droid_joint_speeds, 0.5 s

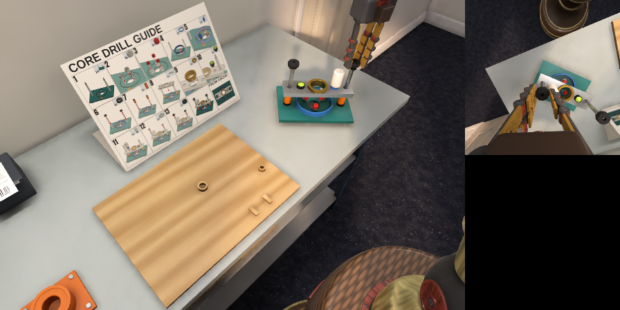R joints 45 18 22 77 0 62 154, 482 -451 180, 0 0 -100, 33 94 0, 30. Torso joints 131. Camera 170 294 700, 46 -42 -78, -69 -72 -1

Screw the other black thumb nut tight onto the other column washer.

[0.00, 0.00, 0.00, 0.00, 0.00, 0.01, 0.27, 0.68, 0.000]
